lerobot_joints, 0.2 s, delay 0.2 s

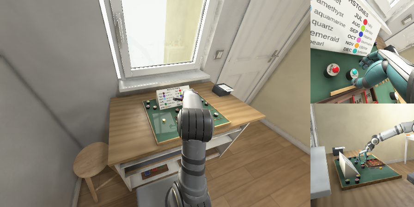R joints 5 19 -25 97 -7 29 23, 518 -246 62, 2 -2 -100, 72 -69 3, 37, tips 12 14 104, 18 64 105, 3 64 105. Torso joints 385. Base. Camera 22 134 569, 75 -22 -63, -28 -96 0
{"j1.pos": 5.0, "j2.pos": 19.3, "j3.pos": -24.8, "j4.pos": 96.7, "j5.pos": -6.8, "j6.pos": 28.6, "j7.pos": 23.1, "grip.pos": 46, "thumb_x.pos": 12.2, "thumb_y.pos": 14.3, "thumb_z.pos": 104.3, "index_x.pos": 18.0, "index_y.pos": 63.9, "index_z.pos": 105.2, "middle_x.pos": 3.1, "middle_y.pos": 64.1, "middle_z.pos": 105.4, "t1.pos": 385.1, "forward.pos": 0.0, "left.pos": 0.0, "turn_left.pos": 0.0}

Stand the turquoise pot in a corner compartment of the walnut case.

{"j1.pos": 4.6, "j2.pos": 19.3, "j3.pos": -24.9, "j4.pos": 97.0, "j5.pos": -7.1, "j6.pos": 28.4, "j7.pos": 23.5, "grip.pos": 46, "thumb_x.pos": 12.4, "thumb_y.pos": 14.8, "thumb_z.pos": 104.0, "index_x.pos": 18.0, "index_y.pos": 64.0, "index_z.pos": 105.2, "middle_x.pos": 3.2, "middle_y.pos": 64.2, "middle_z.pos": 105.3, "t1.pos": 385.1, "forward.pos": 0.0, "left.pos": 0.0, "turn_left.pos": 0.0}
